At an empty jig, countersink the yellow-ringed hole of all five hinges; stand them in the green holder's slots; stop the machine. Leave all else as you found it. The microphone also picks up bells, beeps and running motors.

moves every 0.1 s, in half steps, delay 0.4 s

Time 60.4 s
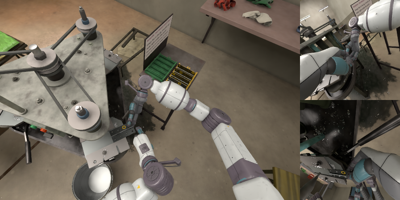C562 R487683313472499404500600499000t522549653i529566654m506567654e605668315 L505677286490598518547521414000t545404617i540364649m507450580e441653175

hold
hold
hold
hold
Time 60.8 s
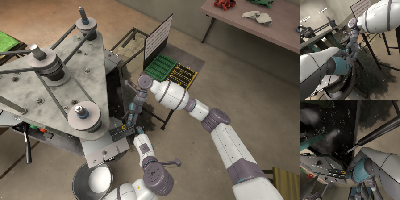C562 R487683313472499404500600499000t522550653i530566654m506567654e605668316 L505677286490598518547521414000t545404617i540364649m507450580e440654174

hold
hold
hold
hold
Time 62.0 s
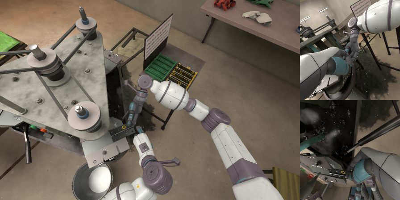C562 R487683314472499404500600499000t522548653i530568654m506568654e605668316 L504678288490598518547521414000t545404617i540364649m507450580e441654174

Rt500493500i500506500 L494510511
L489510508
R500500503t500497500m500502500 L484508501
R508500520 L472506491e485494479
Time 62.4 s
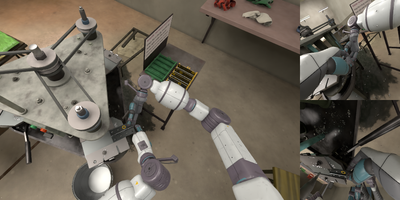C562 R487683313472499404500600499003t521546653i530570654m506571654e605668316 L503680290490598518547521414000t545404617i540364649m507450580e441655174

R515496538 L461502483e478490466
R517488554509502497500e503468517 L448500476e473490453
R510480555520504494500e507442530 L442498473e472492446
R500472542530504490500e507436533 L439498470e472492443
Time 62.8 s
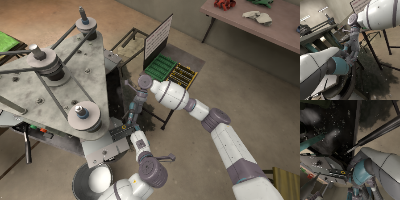C562 R488683315472499404500600499014t521541653i530575654m506575654e605668316 L500682291490598518547521414000t545404617i540364649m507450580e440655172

R493470527533506488500 L439500470e475492443
R487470515533506488500 L442500473e478492446
R487472515533506488500 L444500477e482492450
R489478514528504489500 L456500481e488494462
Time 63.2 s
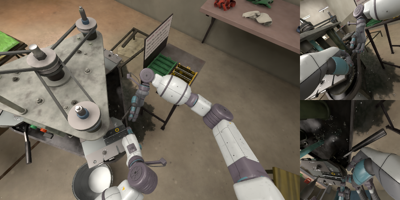C562 R490680325471511405504599510014t521541653i530575654m506575654e606659321 L488682285490598519547521414000t545404617i540364649m507450580e435653162

R490480513523504492500 L470502487e490494473
R491488506516504493500 L484502493
R496490504510502496500
R499496501 L497500500
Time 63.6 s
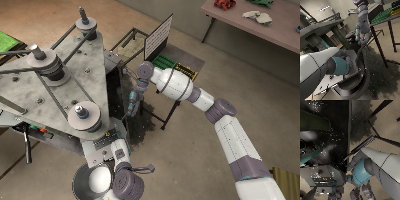C562 R487675329469534411512594531014t521541653i530575654m506575654e605652324 L477682280490598519547521414000t545404617i540364649m507450580e431652152

Li500501501
hold
hold
hold
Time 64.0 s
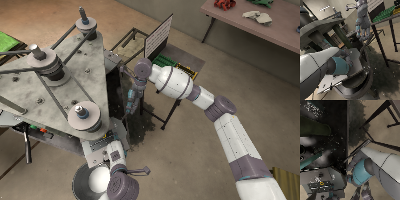C562 R486673330469542414516591539014t521541653i530575654m506575654e603650325 L475682280490598519547521414000t545404617i540363649m507450580e430651150

hold
hold
hold
hold
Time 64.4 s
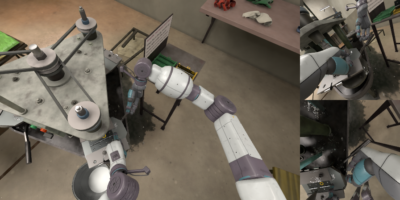C562 R486673330469542414516591538014t521541653i530575654m506575654e603650325 L475682280490598519547521414000t545404617i540364650m507450580e430651149

hold
hold
hold
hold
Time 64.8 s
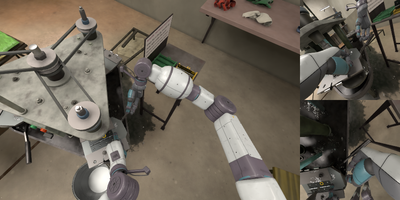C562 R486673330469542414516591538014t521541653i530575654m506575654e603650325 L475682280490598519547521414000t545404617i540364650m507450580e430651149

hold
Li500501500
hold
hold
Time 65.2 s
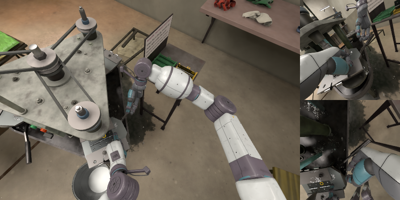C562 R486673330469542414516591538014t521541653i530575654m506575654e603650325 L475682280490598519547521414000t545404617i540364650m507450580e430651149

hold
hold
hold
L499500499
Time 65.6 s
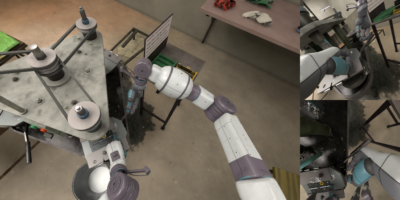C562 R486673330469541414516591538014t521541653i530575654m506575654e603650325 L475682280490598519547521414000t545404617i540364650m507450580e430651150

hold
hold
hold
hold
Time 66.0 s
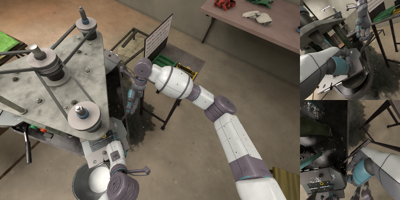C562 R486673330469541414516591538014t521541653i530575654m506575654e603650325 L475682279490598519547521414000t545404617i540364650m507450580e430651149

hold
hold
hold
hold
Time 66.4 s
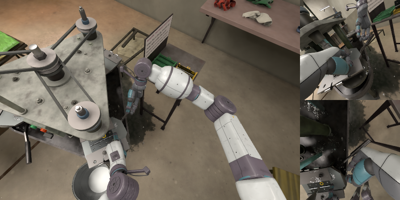C562 R486673330469541414516591538014t521541653i530575654m506575654e603650325 L475682279490598519547521414000t545404617i540364650m507450580e430651149

hold
hold
hold
L497500500
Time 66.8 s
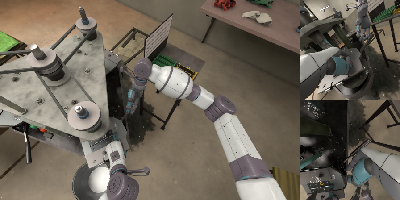C562 R486673330469542414516591538014t521541653i530575654m506575654e603650325 L475682279490598519547521414000t545404617i540364650m507450580e430651149

hold
hold
hold
Li499500500
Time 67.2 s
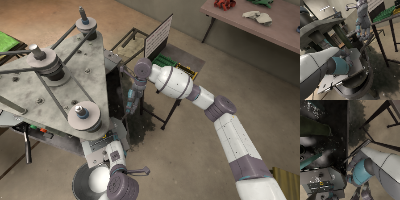C562 R486673330469542414516591538014t521541653i530575654m506575654e603650325 L475682279490598519547521414000t545404617i540364650m507450580e430651149

hold
hold
hold
hold
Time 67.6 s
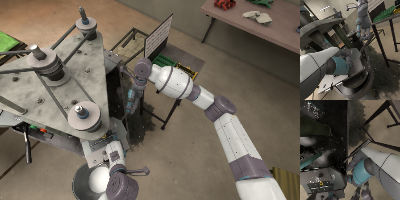C562 R486673330469542414516591538014t521541653i530575654m506575654e603650325 L475682279490598519547521414000t545404617i540364650m507450580e430651149

hold
hold
hold
hold
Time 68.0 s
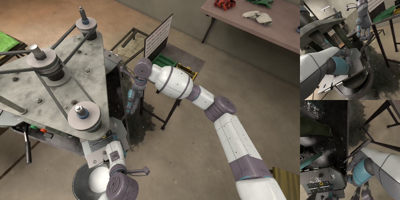C562 R486673330469542414516591538014t521541653i530575654m506575654e603650325 L475682279490598519547521414000t545404617i540364650m507450580e430651149

Li501500500
hold
hold
hold
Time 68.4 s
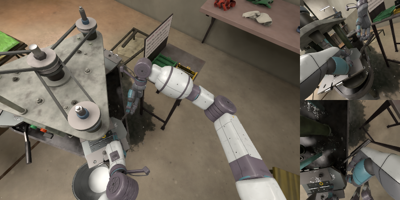C562 R486673330469542414516591538014t521541653i530575654m506575654e603650325 L475682279490598519547521414000t545404617i540364650m507450580e430651149

hold
hold
Rt500502500i500498500m500497500 L503500500
R500500503503502500500t500504500i500496500m500495500 L507496501499500499500i499500500
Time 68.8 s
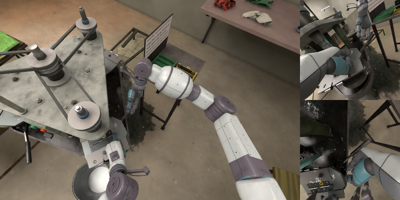C562 R486673330469542414516591538014t521541653i530575654m506575654e603650325 L475682279490598519547521414000t545404617i541364649m507450580e430651149

R503504511507502499500 L513480493493500496500
R508506526513502496500t500503500i500496500m500495500 L511462480484500493500
R515510544520502492500t500503500i500496500m500495500 L490454459483500491500
R519514557528504489500i500496500m500495500 L459458442486498494500e473458453
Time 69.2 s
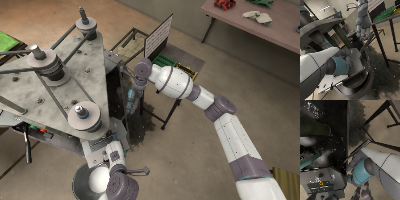C562 R486673330469542415516591539010t522542653i530573654m506573654e603650325 L475682279490598518547521414000t545404617i540364649m507450580e430651150

R522518565534506486500t500503500i500495500m500496500 L430468432490498496500e471464422
R522518568537506486500t500503500i500496500 L411476436494500497500e474470408
R522520568535504488500t500503500 L404492457e484482415
R521524564533504488500t500503500 L407500480e489488435
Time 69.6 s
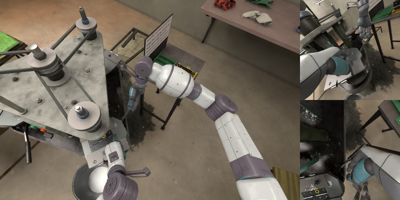C562 R489676339470554421521584550001t522546653i530568655m506567654e604647326 L474674272495599509548511413000t545404617i540364649m507450580e427645147

R517530551524504490500 L424502494500500500500e495492458
R514542534516502493500t500504499i500496499m500498500 L446502497501500501500e497496472
R510544518t501511496i499491497m500496498 L473500498e499498484
R507542510t501512496i499490496m500496498 Le500500494
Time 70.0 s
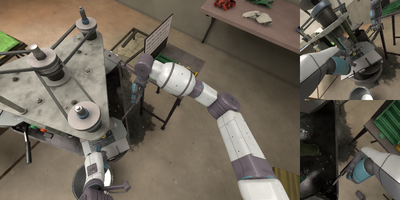C562 R494680353473573437530568567000t522548653i530565655m506565654e605643327 L456671262496600507548508413000t545404617i540364649m507450580e423640131

R504546507t500504498i500496498m500503501
R503554506500502500500t500502499i501500500m500506503
R501558504t500502499
R500554503500500500500i500502501
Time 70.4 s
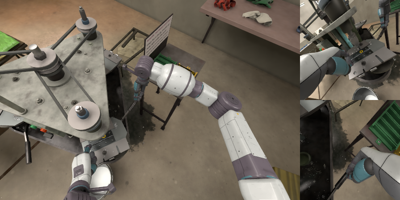C562 R496687359475578443532562571000t521549653i530562654m506557651e606643327 L449671262496600508548509413000t545404617i540364649m507450580e423640127

R500552500
R500546500t500503499
R500534500
Ri501504501
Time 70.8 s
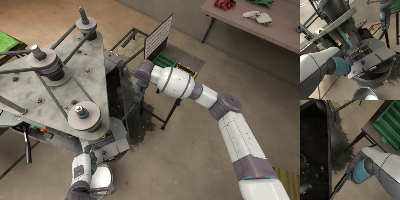C562 R497696360474578443532562571000t521547653i530560653m506558652e607646326 L449671262495600508548509413000t545404617i540364649m507450580e423640127

hold
hold
Rt500503499i500504502
hold
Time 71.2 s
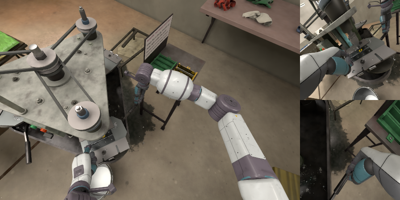C562 R496700360474578443532562572000t521546653i530559653m506559652e607647325 L449671262495600508548509413000t545404617i540364649m507450580e423640127

L499502504
hold
Ri501505501 L499504504
Rt500503499
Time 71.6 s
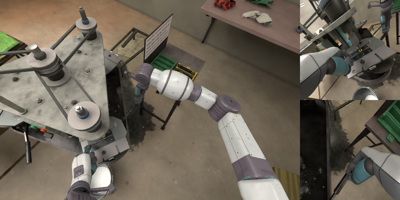C562 R496700360474579444532562572000t521546653i530560653m506559652e607647325 L449671262495600508548509413000t545404617i540364649m507450580e423640127

hold
R500512497
hold
hold
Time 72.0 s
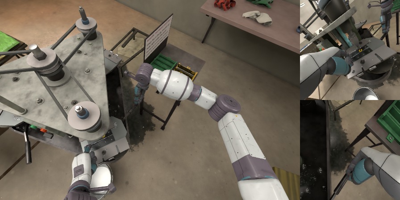C562 R496700360474579444532562572000t521546653i531561653m506558652e607647325 L449672262495600508548509413000t545404617i540364649m507450580e423640127

hold
hold
hold
hold
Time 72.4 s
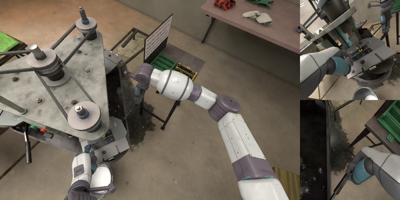C562 R496700360475579444532562572000t521547653i531561653m506558652e607647325 L449672262495600508548509413000t545404617i540364649m507450580e423640127

hold
hold
R500492497
R500472497
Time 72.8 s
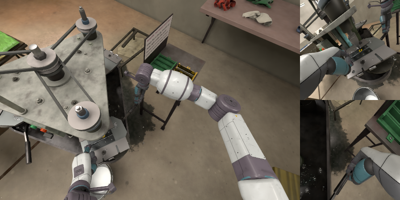C562 R496700360475579444532562572000t521547653i531561653m506558652e607647325 L449672262495600508548509413000t545404617i540364649m507450580e423640127

R499454496t500503499i500503501
R497450491i500502501
R494448489
R492450486i499500500
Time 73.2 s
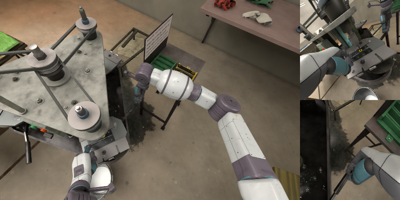C562 R497697360475579444532562572000t521547653i531562653m506558652e607646325 L449672262495600508548509413000t545404617i540364649m507450580e423640127

R489466480493498501500i499499500
R489482474487498504500t500505499i499497499m500501500e499496501
R488484462480496508500t501512496i499492497m500497498
R485480450474496511500t502518494i499488495m500495497
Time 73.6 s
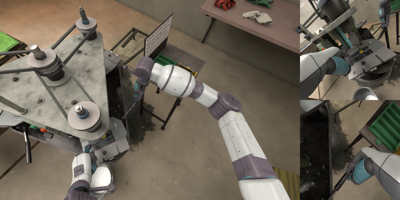C562 R496685358475579444533561572000t521548652i531564654m506561653e606644326 L449672262495600508548509413000t545404617i540364649m507450580e423640127

R481476440470496513500t501510497i500492497m500497499
R478478438469496511500t501502499i500498499m500500501
R478478438469496511500t500498500i501500500m500501501
R479480439469494511500 L500500500
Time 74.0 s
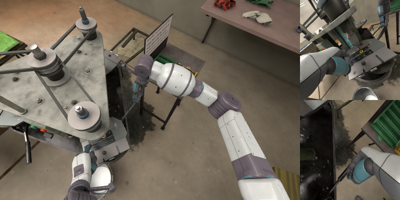C562 R493681350472570435528571565000t520551651i530563654m506562653e606644326 L449672262495600508548509413000t545404617i540364649m507450580e423640127

R483482449473496510500m500501500
R488488462479496507500i499499500
R492490474486498506500t501504499i499497499m500499499
R493494484490498504500t502511496i499492497m500497498
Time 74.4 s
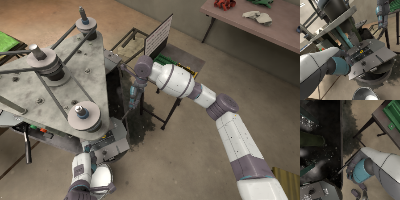C562 R488676337469553421521585549000t520549652i531564654m506562654e604648325 L449672262495600508548509413000t545404617i540364649m507450580e423640127

Rt502512496i499492497m500496498
R500500497t501504499i500497499m500499500
Rt501499501i500501500m500501501
hold
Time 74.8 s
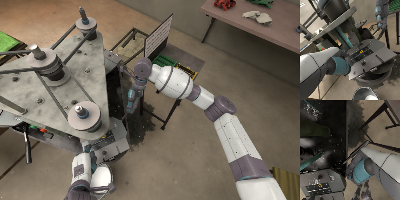C562 R486673331469543415516590540000t520550651i530563654m506562653e603650324 L449672262495600508548509413000t545404617i540364649m507450580e423640128

hold
Ri500499500
hold
hold
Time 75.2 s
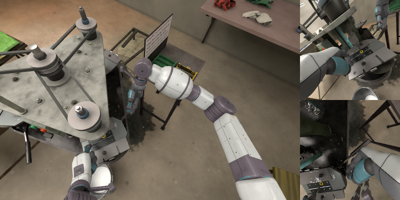C562 R486673330469542415516591539000t520549652i531564654m506563654e603650324 L449672262495600508548509413000t545404617i540364649m507450580e423640128

hold
hold
Ri499498499
Rt501501500
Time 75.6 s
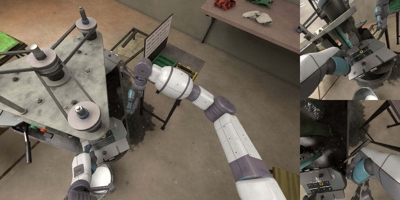C562 R486673330469542415516591539000t520549652i531564654m506563654e603650324 L449672262495600508548509413000t545404617i540364649m507450580e423640128

hold
hold
L494518491503500500500
L487534484
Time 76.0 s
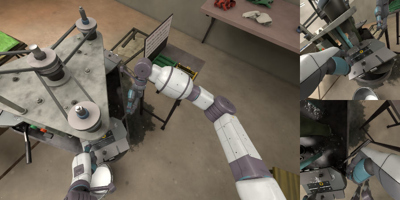C562 R486673330469542415516591539000t520549652i530564654m506563654e603650324 L449672262495600508548509413000t545404617i540364649m507450580e423640128

L473536484504500501500
L463522494
L469520505
Rt501502500 L482520515501500501500e501504504
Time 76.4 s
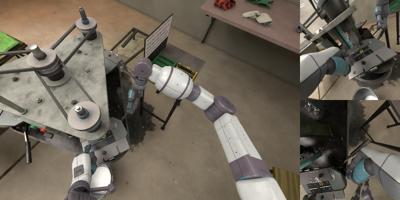C562 R486673330469542415516591539000t520549652i530564654m506563654e603650324 L447675261495600509548510413000t545404617i540364649m507450580e424642125

L498514516e501502510
L507506510e500502508
L510502504i501500500
hold
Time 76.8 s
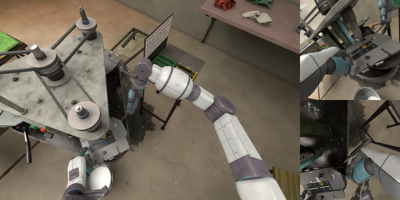C562 R486673330469542415516591539000t520549652i530564654m506563654e603650324 L442680261495599510548512413000t545404617i540364649m507450580e424644122

L501500501
hold
L500500500
L497500497
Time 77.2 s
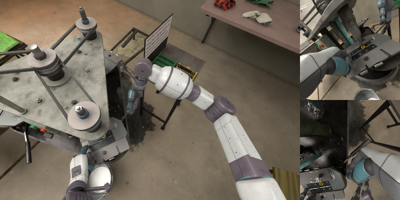C562 R486673330469542415516591539000t520550653i530564654m506563654e603650324 L443680263494599511548512413000t545404617i540364649m507450580e424644123

hold
hold
Li500501501
L499502501
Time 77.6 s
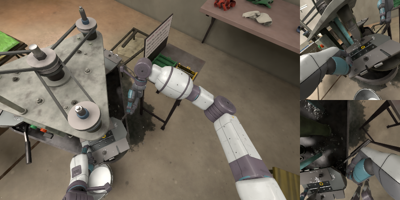C562 R486673330469542415516591539000t520550653i530564654m506563654e603650324 L443680263494599511548512413000t545404617i540364649m507450580e424644123

hold
hold
hold
Li499500500
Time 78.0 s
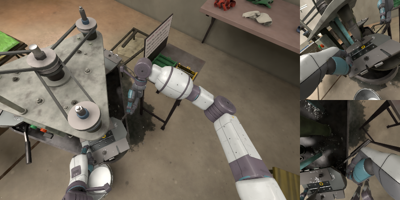C562 R486673330469542415516591539000t520550653i530564654m506563654e603650324 L443680263494599511548512413000t545404617i541364650m507450580e424644123

hold
Li499499499
hold
Li500500499
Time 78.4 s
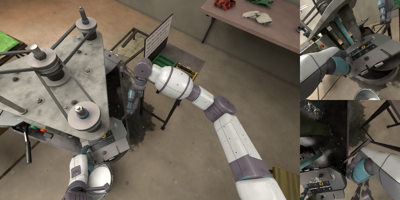C562 R486673330469542415516591539000t520550653i530564654m506563654e603650324 L442680263494599511548513413000t545404617i541364650m507450580e424645123

hold
L500500500i500501500
L499500499i499502501
L496498499
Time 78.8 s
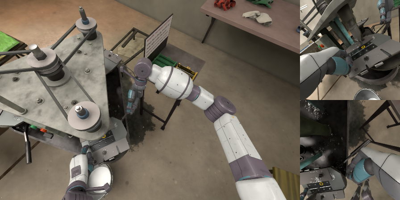C562 R486673330469542415516591539000t520550653i530564654m506563654e603650324 L442680263494599511548512413000t545404617i540363649m507450580e424645123

R500502503501500499500 L494494494
R503504514506502497500 L497482486499500499500
R508508528514502494500 L506470483i500499500
R517510545523504492500 L521464493496500499500i501499500
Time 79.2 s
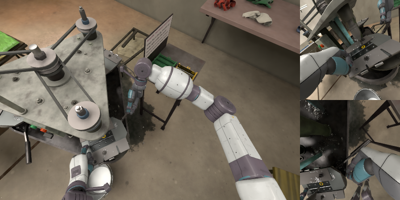C562 R486673330469542415516591539000t520550653i530564654m506563654e603650324 L442680263494599511548512413000t545404617i540364649m507450580e424644123

R522516560531504489500 L534468506
R524520569535506488500 L534476514496500499500
R524522569535506488500e510472507 L524484513e497488525
R522520568534506486500 Le498490516
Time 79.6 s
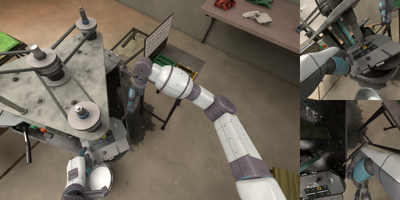C562 R488675336469550419520586546000t520550653i530564654m506563654e603648325 L443675260495599510548511413000t545404617i540364650m507450580e423642122

R521522561533504488500 L504498501
R515534547523502492500
R513544530513502496500
R508546517
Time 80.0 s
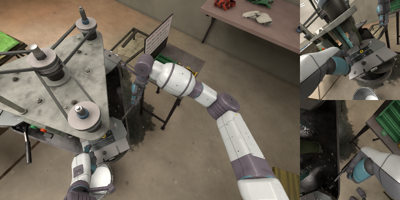C562 R493680351472570434529571564000t520550653i530564654m506563654e605643327 L449672262495600508548509413000t545404617i540364650m507450580e423640127

R504540510
R504548507501500499500t501502499
R501556507
R501556504500500500500
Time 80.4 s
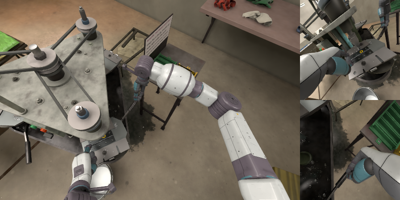C562 R496687358474578443532563571000t520549653i530563654m506558652e606644326 L449672262495600508548509413000t545404617i540364650m507450580e423640127

R500552503
R501550501t501503499
R500544500
R500532500i501503502
